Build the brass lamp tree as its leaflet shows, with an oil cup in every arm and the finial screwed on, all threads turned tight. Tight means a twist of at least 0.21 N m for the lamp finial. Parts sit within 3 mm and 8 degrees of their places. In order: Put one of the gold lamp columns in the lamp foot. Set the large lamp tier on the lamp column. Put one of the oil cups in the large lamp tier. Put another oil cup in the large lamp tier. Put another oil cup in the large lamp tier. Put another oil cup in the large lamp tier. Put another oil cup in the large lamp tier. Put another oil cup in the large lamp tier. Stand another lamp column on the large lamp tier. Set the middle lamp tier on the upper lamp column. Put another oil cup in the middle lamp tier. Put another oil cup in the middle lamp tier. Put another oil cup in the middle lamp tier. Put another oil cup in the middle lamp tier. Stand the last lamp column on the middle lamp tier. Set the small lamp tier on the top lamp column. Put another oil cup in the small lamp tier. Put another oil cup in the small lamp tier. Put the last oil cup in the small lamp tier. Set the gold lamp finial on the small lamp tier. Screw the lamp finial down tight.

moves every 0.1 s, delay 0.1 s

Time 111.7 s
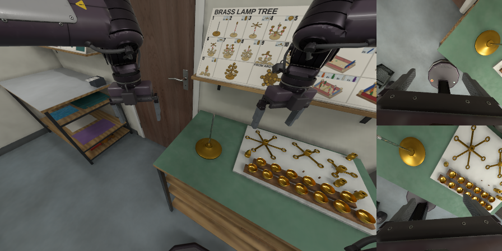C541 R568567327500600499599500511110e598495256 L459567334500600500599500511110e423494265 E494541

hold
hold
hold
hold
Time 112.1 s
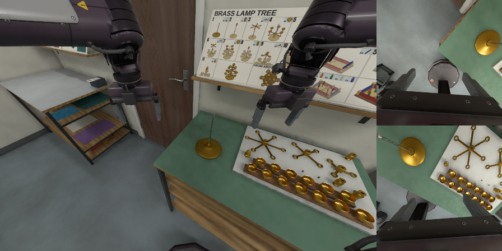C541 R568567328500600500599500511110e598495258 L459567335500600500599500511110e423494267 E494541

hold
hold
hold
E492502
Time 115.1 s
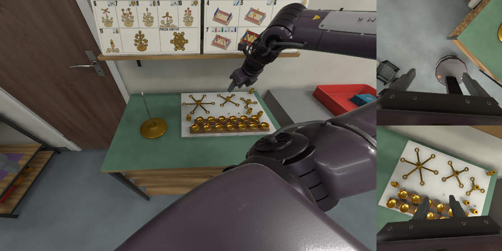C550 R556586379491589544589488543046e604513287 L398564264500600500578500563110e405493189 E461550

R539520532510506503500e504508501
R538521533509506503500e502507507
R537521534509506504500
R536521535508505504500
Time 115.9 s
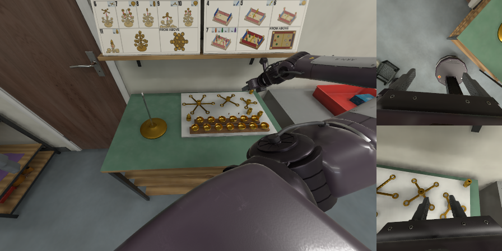C550 R588606410490574566596491525046e607526294 L398564264500600500578500563110e405493189 E461550

R535516538505506504500
R534515538504506504500
R533513538504505504500
R532509536505504503500
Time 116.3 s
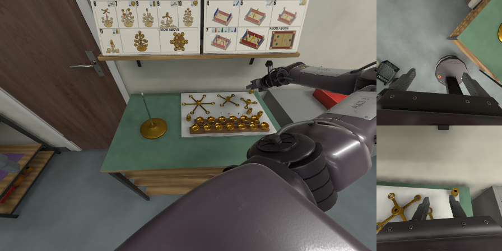C550 R602614427490569572598497517046e605538306 L398564264500600500578500563110e405493189 E461550

R527505528504503502500
R520502519503503501500
R511499509
R504498501501501500500
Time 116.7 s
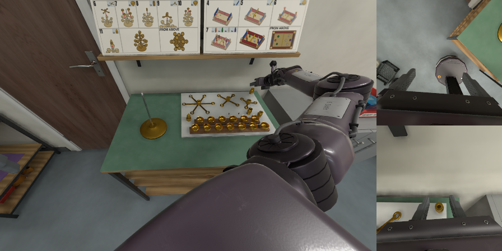C550 R613618440490565576599500513046e598550316 L398564264500600500578500563110e405493188 E461550

hold
hold
hold
hold
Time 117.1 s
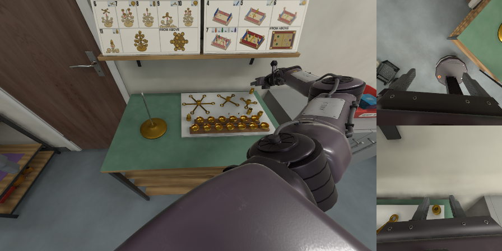C550 R614618441491564576599500512046e598551317 L398564264500600500578500563110e405493188 E461550

R499498498 L499499498
R499497497 L499499497
hold
hold
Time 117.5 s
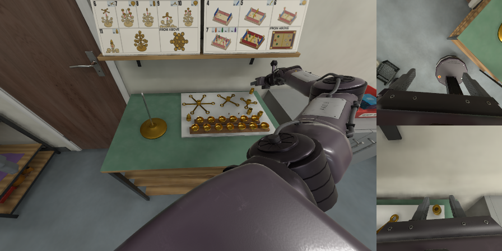C550 R614618441491564576599500512046e598551317 L398564264500600500578500563110e405493188 E461550

R500499498
hold
R498503496
R495509493
R494516493
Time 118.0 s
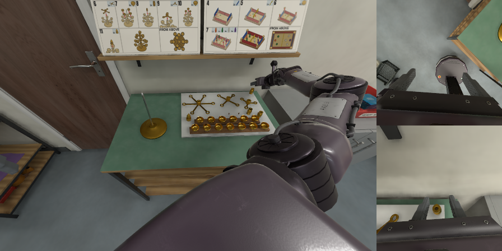C550 R614618440491564576599500512046e598550317 L398564264500600500578500563110e405493188 E461550

R496522494
R497523496
R499519498
R500512499
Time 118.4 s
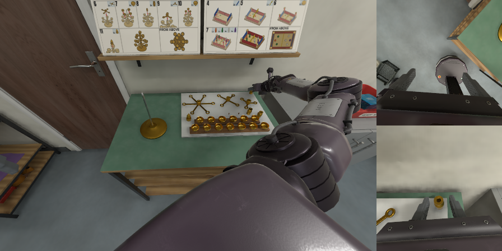C550 R612628439491564576599500512046e597552318 L398564264500600500578500563110e405493188 E461550

hold
hold
hold
hold
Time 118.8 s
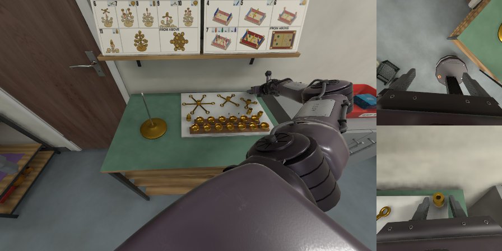C550 R612631439491564576599500512046e596554318 L398564264500600500578500563110e405493188 E461550

hold
R499499498500500500460
R499499498500500500460
R500498498500500500460
hold
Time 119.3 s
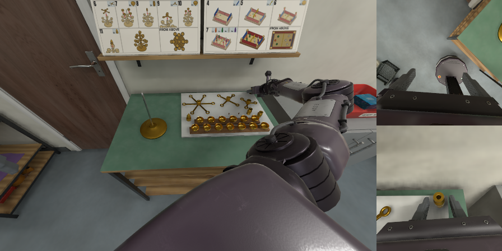C550 R612631439491564576599500512046e597554318 L398564264500600500578500563110e405493188 E461550

R500498499500500500461
hold
R500497499
R500486498
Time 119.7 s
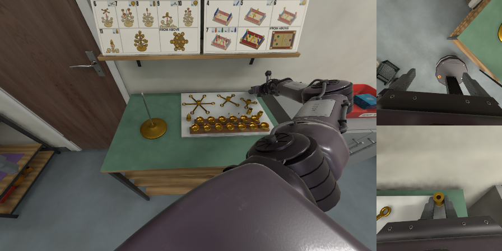C550 R612631439491565576599500512022e596554318 L398564264500600500578500563110e405493188 E461550

R497475497
R483473489501499500500
R467477480501497500500
R458482474500496500500
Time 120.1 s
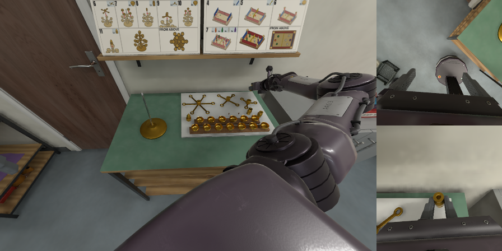C550 R605621434490564576599499514022e601544312 L398564264500600500578500563110e405493188 E461550

R453488473500496501500
R452492473500496501500
R453493473500496500500
R453493473500496500500
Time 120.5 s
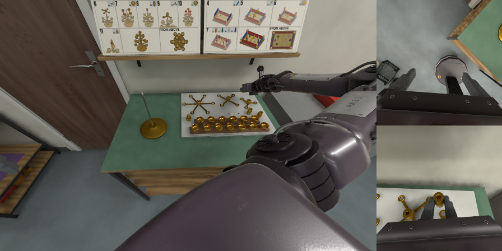C550 R587618424486564575598500519022e604537306 L398564264500600500578500563110e405493188 E461550

R452494473500495500500
R452494472500495500500
R452494472500495500500
R452495473500495501500
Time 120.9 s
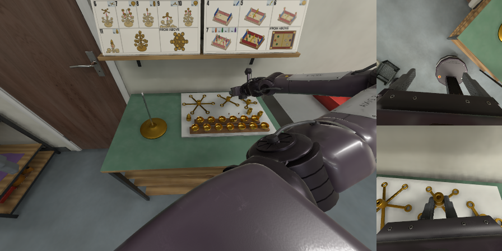C550 R565615413481564574597500525022e606532302 L398564264500600500578500563110e405493188 E461550

R453495473500495501500
R453495473500495500500
R453496472500495500500
R452496472500495500500
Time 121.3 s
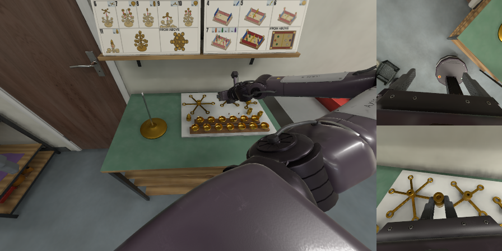C550 R544614401475564572595500532022e606531301 L398564264500600500578500563110e405493189 E461550

R452496472500496500500
R452497473500496500500
R452497473500495500500
R453497472500495500500
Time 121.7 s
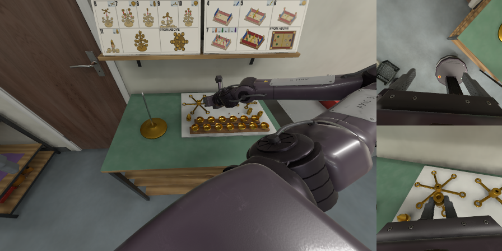C550 R523613389471565571592500539022e605535305 L398564264500600500578500563110e406493189 E461550

R453497472500496500500
R452498472500496500500
R453499472500496500500
R454500473500496500500
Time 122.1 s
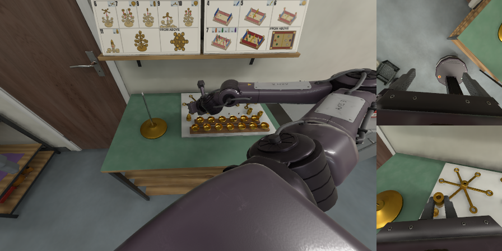C550 R502612377466565568589500545022e601545314 L398564264500600500578500563110e406493189 E461550

R457500475501497501500
R466500480501498501500
R477501485500498500500
R489501491
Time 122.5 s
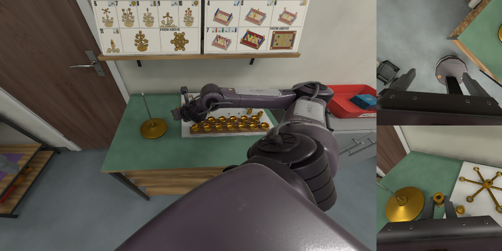C550 R485613368462564567587500549022e590559324 L398564264500600500578500563110e406493188 E461550

R497500497
R500499499
hold
hold
R500496499e497496501 L500497499
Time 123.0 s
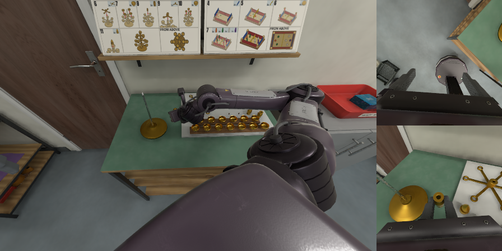C550 R484613366462564567587500549022e587562326 L398564264500600500578500563110e406493188 E461550

R500491499e497491502 L500492499e500492503
R500485499e498487502 L500486498e500486502
R501481498e498483501 L501481498e500482502
R501476498e498482502 L501477498e501479503
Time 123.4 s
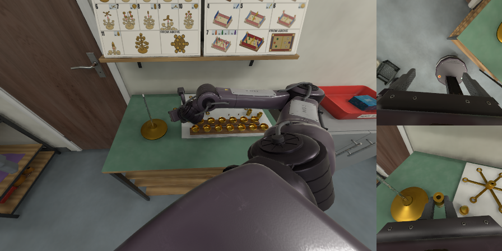C550 R483613366462564567587500549022e587560327 L398563264500600500578500563110e406492188 E461550

R500475499e497482502 L500476498e501479503
R500477499e497482502 L500477499e501479503
R500480499e498482501 L500481499e500480503
R500480499e498482501 L500482499e499481502
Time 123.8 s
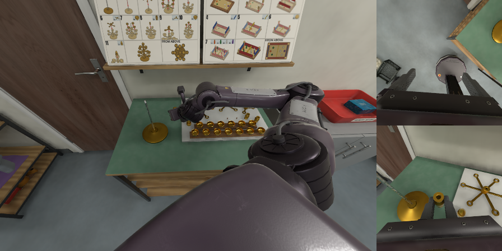C550 R484611367462564567587500549022e587561327 L398562264500600500578500563110e407492189 E461550

R500479499e498482501 L500480498e499481502
R500480498e499482501 L500480498e499481502
R501480498e498482501 L501480498e500480503
R501480499e498482501 L501481499e500481503
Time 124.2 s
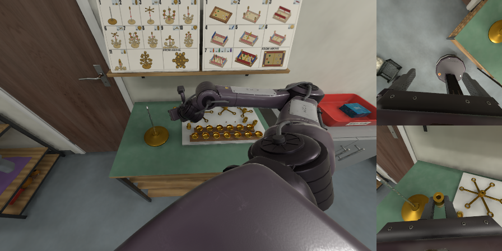C550 R483611366462564567587500549022e587561327 L398562264500600500578500563110e407492188 E461550

R500481499e498483501 L500482499e499481503
R500480499e498483501 L500481499e499480503
R500479499e498482501 L500480498e500480502
R500480498e499482501 L500481498e499481502
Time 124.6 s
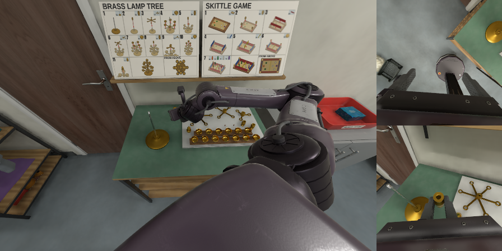C550 R483611366462564567587500549022e587560327 L399562264500600500578500563110e407491188 E461550

R501479498e498482501 L500480498e499480503
R501480499e498481501 L501481498e499480503
R500481499e498482501 L501481499e499480502
R500479499e498482501 L500480499e499480503
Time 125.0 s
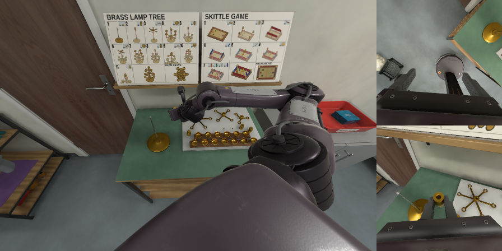C550 R484611366462564567587500549022e587561327 L399562264500600500578500563110e407492188 E461550

R500479498e498481501 L500480498e500480503
R501482498e499482501 L500483498e499481502
R501487499e500484500 L500488498e497483502
R500492499e499491500 L501493498e497490502
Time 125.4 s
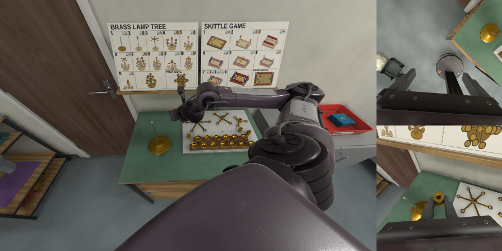C550 R484612366462564567587500549022e587561327 L398563264500600500578500563110e407492188 E461550

hold
L500499499
hold
hold
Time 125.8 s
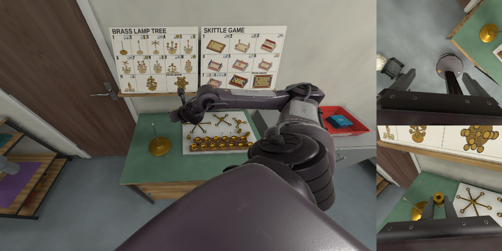C550 R484613366462564567587500549022e587562326 L399564264500600500578500563110e406493188 E461550

hold
R489501496
R476504494500499500500
R464507493500498500500
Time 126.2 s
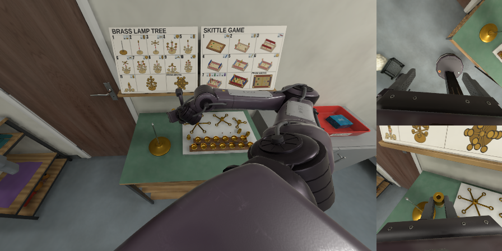C550 R480614366462564567587500549022e585563328 L398564264500600500578500563110e405493188 E461550

R455509492501497500500
R452509490501496500500e455525512
R455508489500496500500e458519510
R465506491500497500500e467513506
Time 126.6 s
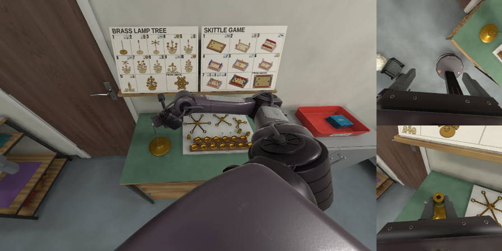C550 R461618362459564565584500554022e569575333 L399564264500600500578500563110e406493188 E461550

R477503494
R489501496
hold
R501499499500499500500
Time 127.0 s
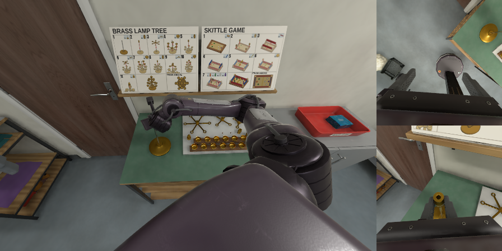C550 R452620361458564564583500555022e558580335 L399564264500600500578500563110e406493188 E461550

hold
hold
R500504499
R500512499
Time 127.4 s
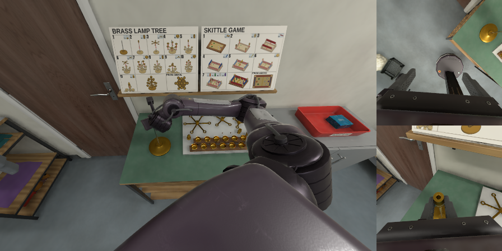C550 R452621361457564564583500556022e558579335 L399564264500600500578500563110e406493188 E461550

R501518499
R501524499
R500532500
R500537499e499498501
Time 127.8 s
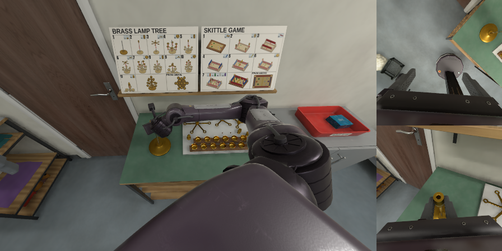C550 R451631361458565564583499556022e560579335 L399564264500600500578500563110e406493188 E461550

R500540499e495499502 L500500499
R500540499e492502501
R501540500e489506500
R501540500e487509499
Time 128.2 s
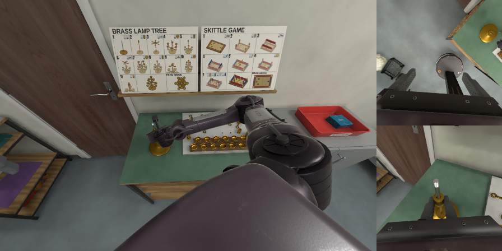C550 R451649361458564564583499556022e559580335 L399564264500600500578500563110e406493188 E461550

R500540499e484511498
R500539500e483512497
R501535500e485513496
R501528500e487511496
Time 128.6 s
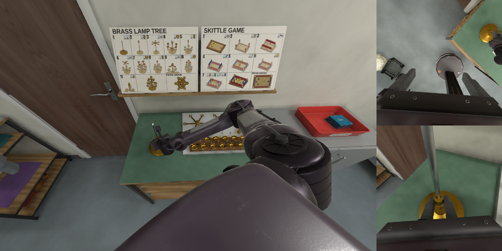C550 R452669361457564564583500556022e551585334 L399564264500600500578500563110e406493188 E461550

R500520500
R500513500
R501506500
hold
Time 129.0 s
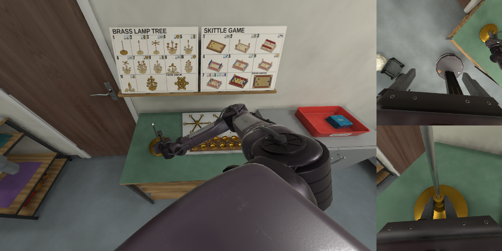C550 R452676361457564564583500556022e549588333 L399564264500600500578500563110e406493188 E461550

hold
R500499500500500500528
hold
hold
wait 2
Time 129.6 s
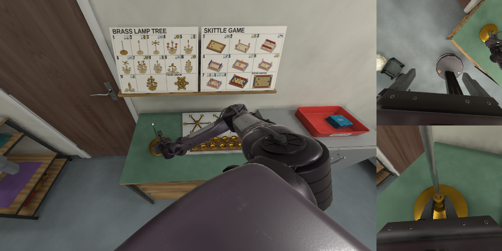C550 R452676361457564564583500556030e549588333 L399564264500600500578500563110e406493188 E461550

hold
R501499498
hold
R504495494
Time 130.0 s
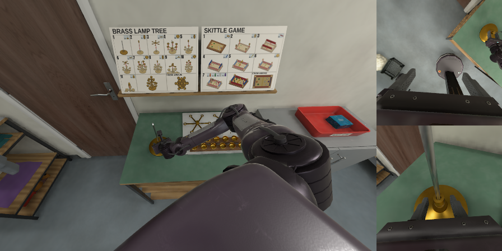C550 R452676361457564564583500556050e549588333 L399564264500600500578500563110e406493188 E461550

R509487487
R521482484500502500500
R536480486499506500500
R548483494497509500500e534484500
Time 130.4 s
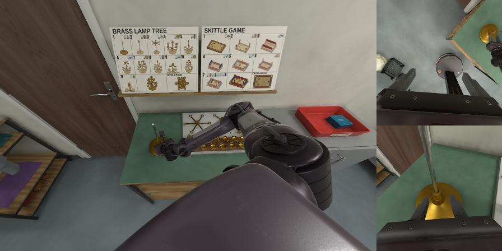C550 R458670356459565564584500554050e554585333 L399564264500600500578500563110e406493188 E461550

R554488505497511499500e537483497
R555492516497512499500e536484494
R553496523496513499500e534484492
R550497528496514499500e529486491
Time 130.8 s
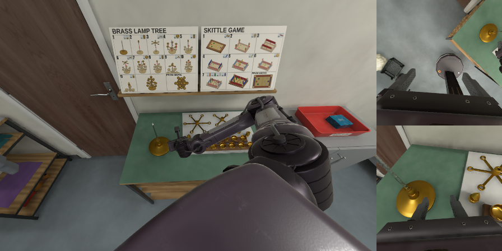C550 R481665360471568567592502539050e570578332 L398564264500600500578500563110e406493188 E461550

R547497532496514499500e523487492
R542498537496514499500e515489495
R538498542496514499500e507493498
R534500544496513498500e501497501
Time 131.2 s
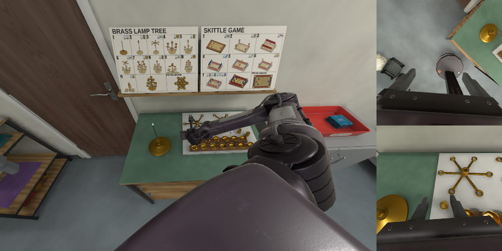C550 R501664376486573567598502518050e580572329 L398564264500600500578500563110e406493188 E461550

R530501546496513498500e496501503
R526502547496513499500e489505505
R522504547496511499500e483506508
R517504541497509499500
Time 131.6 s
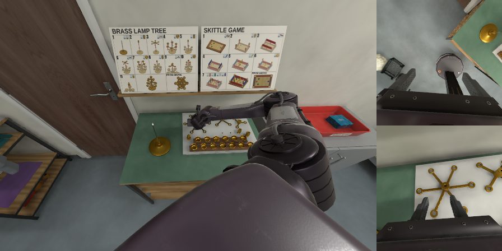C550 R514666397500577564600501498050e579571329 L398564264500600500578500563110e406493188 E461550

R511504531498506500500
R506503518499503500500
hold
R501498499
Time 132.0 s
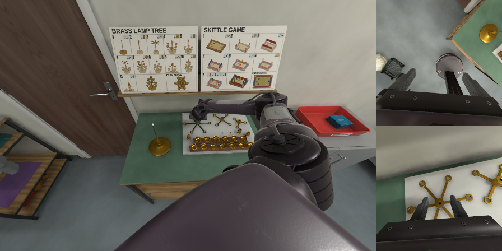C550 R518668409506579561600500491050e574574331 L399564264500600500578500563110e406493188 E461550

hold
hold
R499512500
R499524500
